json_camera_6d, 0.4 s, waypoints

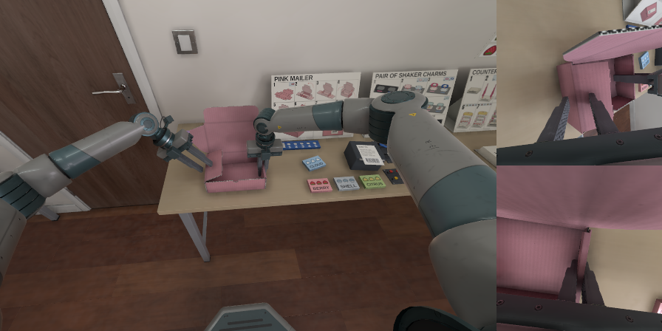R 58 30 837, 0 67 75, 100 -7 6, 9. L -171 2 775, 59 49 64, 80 -45 -39, 41. Base. Head -5 48. Camera 658, 0 -67 -74
{"right": {"position": [0.058, 0.030, 0.837], "rotation": [-0.091, -0.744, 0.662, 0.996, -0.065, 0.063], "gripper": 0.009}, "left": {"position": [-0.171, 0.002, 0.775], "rotation": [-0.094, -0.746, 0.659, 0.805, -0.447, -0.391], "gripper": 0.041}, "base": [0.000, 0.000, 0.000], "head": [-0.089, 0.839]}

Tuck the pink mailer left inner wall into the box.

{"right": {"position": [0.057, 0.037, 0.845], "rotation": [-0.099, -0.740, 0.665, 0.995, -0.069, 0.070], "gripper": 0.007}, "left": {"position": [-0.154, 0.019, 0.798], "rotation": [-0.088, -0.747, 0.659, 0.969, -0.219, -0.118], "gripper": 0.041}, "base": [0.000, 0.000, -0.001], "head": [-0.088, 0.838]}
